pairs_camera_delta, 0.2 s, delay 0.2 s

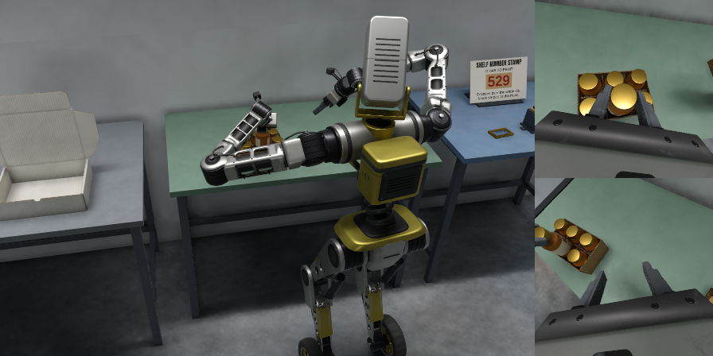R 209 -280 2013, -56 43 71, 49 -52 70, 64. L -19 -197 1946, 1 14 99, 100 3 -2, 42. Base. Camera 1174, 1 -80 -60

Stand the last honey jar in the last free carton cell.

R: position x=+0 y=+0 z=+0 | L: position x=-1 y=+38 z=+27 rotation rx=+0.1 ry=+0.0 rz=+0.0 grip=-11 | base forward=+0 left=+0 turn_left=+0.0
